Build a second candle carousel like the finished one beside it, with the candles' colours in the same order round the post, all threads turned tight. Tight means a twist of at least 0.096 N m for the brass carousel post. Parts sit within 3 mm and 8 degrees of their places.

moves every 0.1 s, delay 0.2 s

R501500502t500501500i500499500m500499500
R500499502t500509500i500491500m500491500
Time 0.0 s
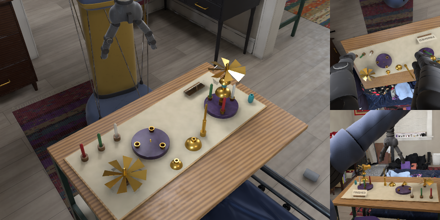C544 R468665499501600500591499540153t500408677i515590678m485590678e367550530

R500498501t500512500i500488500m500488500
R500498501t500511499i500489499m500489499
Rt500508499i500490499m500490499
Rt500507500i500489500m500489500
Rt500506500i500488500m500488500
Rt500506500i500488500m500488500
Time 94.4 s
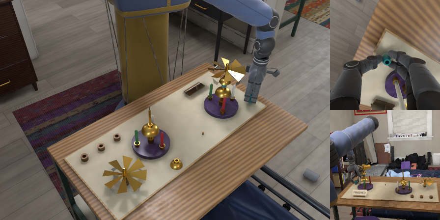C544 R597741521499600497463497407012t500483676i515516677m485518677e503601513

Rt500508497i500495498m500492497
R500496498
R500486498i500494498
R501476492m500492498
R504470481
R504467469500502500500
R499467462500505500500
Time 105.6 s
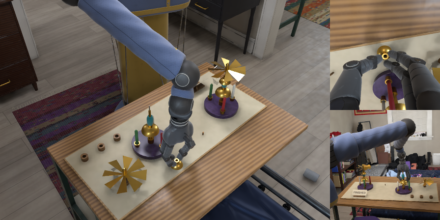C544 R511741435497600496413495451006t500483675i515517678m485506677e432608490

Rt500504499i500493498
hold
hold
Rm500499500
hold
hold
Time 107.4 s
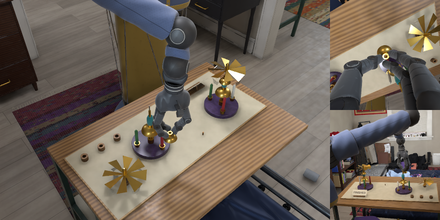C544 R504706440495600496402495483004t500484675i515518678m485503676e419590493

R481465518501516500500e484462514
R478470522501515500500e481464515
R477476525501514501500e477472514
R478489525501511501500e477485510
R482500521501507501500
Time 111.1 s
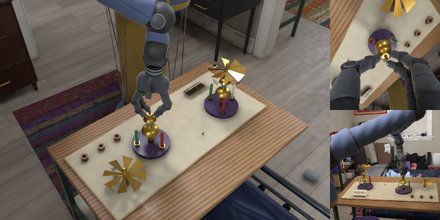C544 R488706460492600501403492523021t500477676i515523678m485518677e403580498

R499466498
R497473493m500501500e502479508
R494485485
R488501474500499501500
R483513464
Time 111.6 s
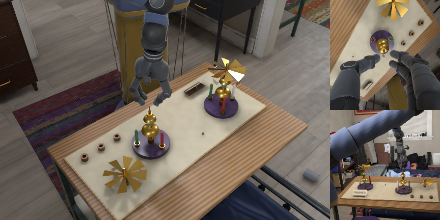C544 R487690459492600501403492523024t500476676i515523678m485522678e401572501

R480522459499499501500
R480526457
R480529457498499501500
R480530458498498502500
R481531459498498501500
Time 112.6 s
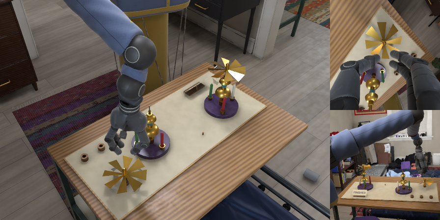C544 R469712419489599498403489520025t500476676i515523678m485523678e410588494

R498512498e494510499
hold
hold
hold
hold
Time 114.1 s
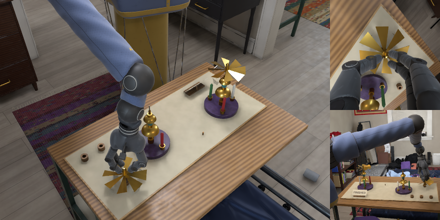C544 R468729415488599497403489520015t500481675i515518677m485518677e412601492

Rt500502501i500498501m500498501
Rm500497501
Rt500503501i500497501
Rt500505500i500495500m500495500
Rt500505500i500495500m500495500
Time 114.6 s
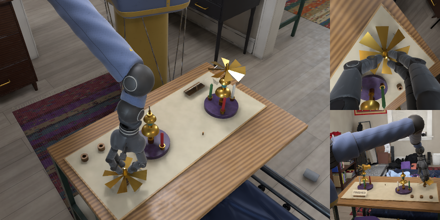C544 R468729415488599497403489520011t500483676i515517678m485516678e412602491

Rt500500499i500499500m500495500
Rt500499500m500495500
Rt500508497i500493497m500496498
Rt500516494i500487495m500492496
Rt500521491i500483493m500489494
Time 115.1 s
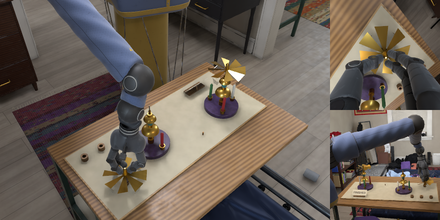C544 R468729415488599497403489520005t500485677i515515679m485509678e412602491

Rt500518491i500482492
Rt500517492i500480492
Rt500516492
hold
hold
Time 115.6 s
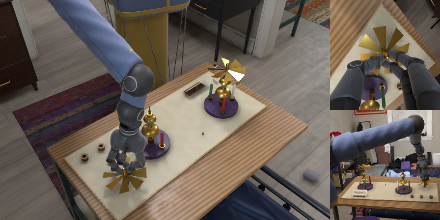C544 R468729415488599497403489520000t500490676i515516679m485502674e412602491

R499491498
R499478499
R500466500
R501460502
R505454507
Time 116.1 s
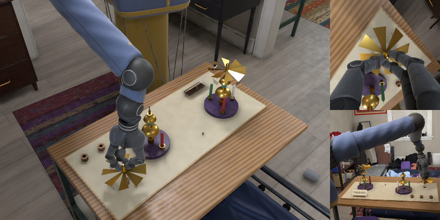C544 R468722416488599497403489520000t500490676i515516679m485502674e411599492

R509453514e496464509
R512454519e496464510
R513455524e496467510
R515458527501501501500e501462513
R516461530501502501500e507456515
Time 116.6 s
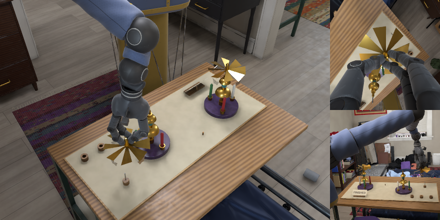C544 R472696423488599496403489520000t500490676i515516679m485502674e407583496

R518465535501502502500e508459515
R519469538502502502500t500515493i500479491e511459516
R519478542502502501500e509465515
R519487544e504476511
R516501540
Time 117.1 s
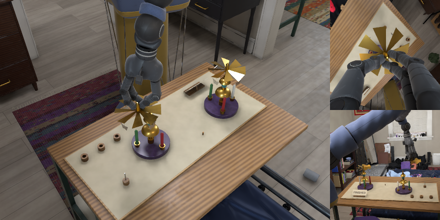C544 R482676443486599497403487522000t500490676i515516679m485502674e408563503

R512513531501501500500
R507525517
R503530506
R500527500
R499522499
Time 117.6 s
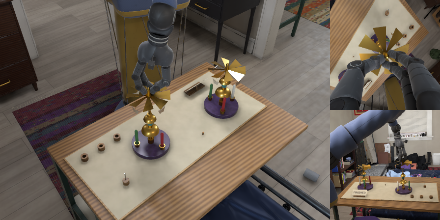C544 R489680460485599497404486524000t500490676i515516679m485502674e408559505

R500512499
hold
hold
hold
hold
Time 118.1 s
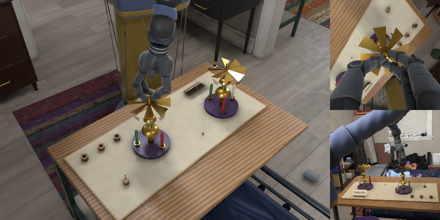C544 R489687460485599498404486524000t500490676i515516679m485502674e409564503

R499505498
R499507499499499501500
R500507499
R500507499i500478490
R499508499
R499508499
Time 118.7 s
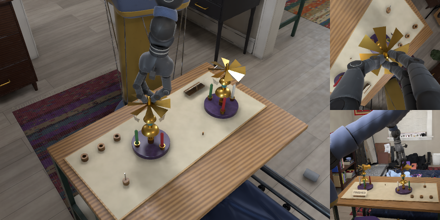C544 R489688460484599497404486523000t500490676i515516679m485502674e409565502

R499507498
R500507498e505496501
R500507499
R499507499
R499507498
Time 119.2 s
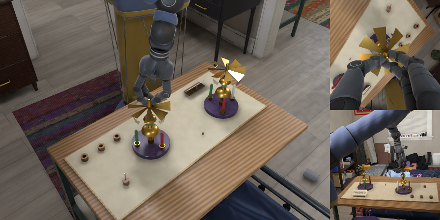C544 R489692460484599497404486523000t500490676i515516679m485502674e410566501

R499502499
hold
R499502498
hold
hold
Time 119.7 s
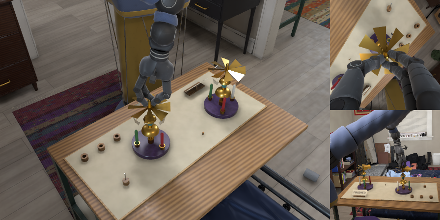C544 R489692460484599496404486523000t500490676i515516679m485502674e410566501

hold
Rt500512495i500482492m500496498
Rt500504498i500493497m500498499
Rt500499500i500501500m500501500
Rt500498500i500502500m500502500
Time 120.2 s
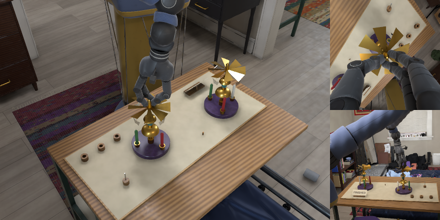C544 R489692460484599497404486523000t500489676i515516679m485502674e410566501

Rt500497500i500503500m500504500
Rt500496500i500503500m500505500
Rt500492500i500505499m500512502
Rt500494500i500502499m500512503
Ri500499499m500510503
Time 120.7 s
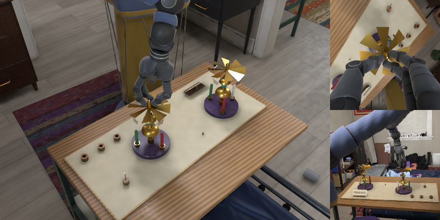C544 R489692460484599496404486523004t500486676i515519679m485505674e410566501

Ri500498500m500506502
hold
hold
R500493498t500491501i500507500m500509501
R499483499t500483501i500516500m500517501
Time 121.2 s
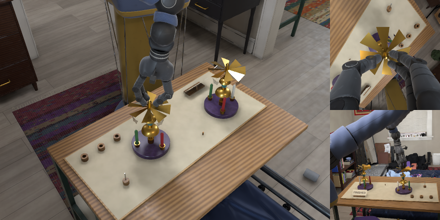C544 R489692460484599496404486523017t500480676i515520678m485518678e410566501

R497474501t500485500m500516500
R494471506
R487471515
R479474524i500501500e480468520
R473480530e478463525
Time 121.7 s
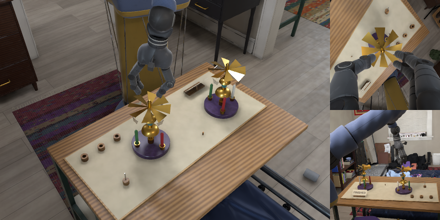C544 R487680462485599496404486523049t500464676i515535678m485535678e407561504

R471484533e474472523
R474492531e473486516
R477499525e476493511
R485506516e486498506
R492510508e494500502
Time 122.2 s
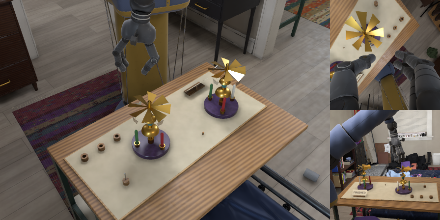C544 R474670479485599495404486523050t500463676i515536678m485536678e392548515

R496508503e499499501
hold
hold
hold
hold
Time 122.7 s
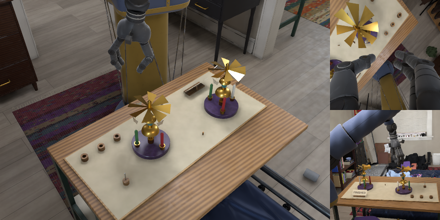C544 R470672483484599496404486523050t500463676i515536678m485536678e387549516

hold
hold
hold
hold
hold
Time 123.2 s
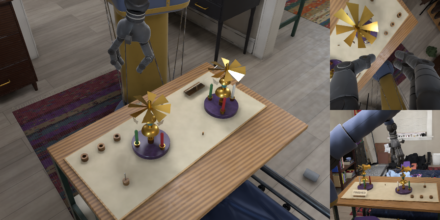C544 R470672483484599496404486523050t500463676i515536678m485536678e387549516

hold
hold
hold
hold
hold
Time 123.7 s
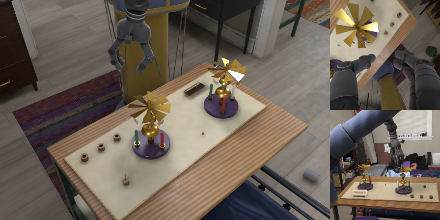C544 R470672483484599496404486523050t500463676i515536678m485536678e387549516

hold
hold
hold
hold
hold
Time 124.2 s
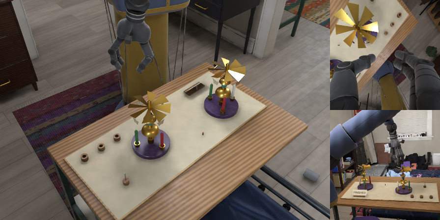C544 R470672483484599496404486523050t500463676i515536678m485536678e387549516

hold
hold
hold
hold
hold
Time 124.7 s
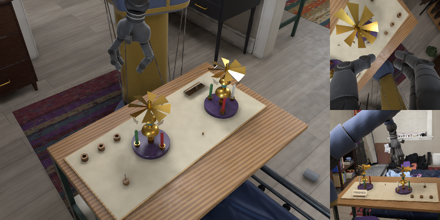C544 R470672483484599496404486523050t500463676i515536678m485536678e387549516

hold
hold
hold
hold
hold
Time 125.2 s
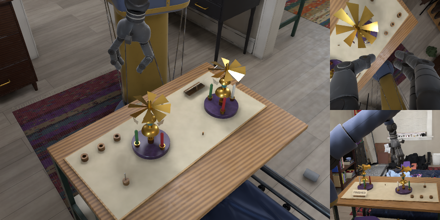C544 R470672483484599496404486523050t500463676i515536678m485536678e387549516

hold
hold
hold
hold
hold
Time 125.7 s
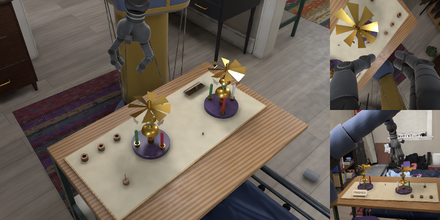C544 R470672483484599496404486523050t500463676i515536678m485536678e387549516

hold
hold
hold
hold
hold
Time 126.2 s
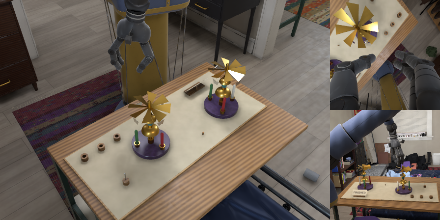C544 R470672483484599496404486523050t500463676i515536678m485536678e387549516

hold
hold
hold
hold
hold
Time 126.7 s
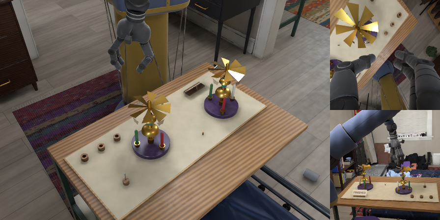C544 R470672483484599496404486523050t500463676i515536678m485536678e387549516

done
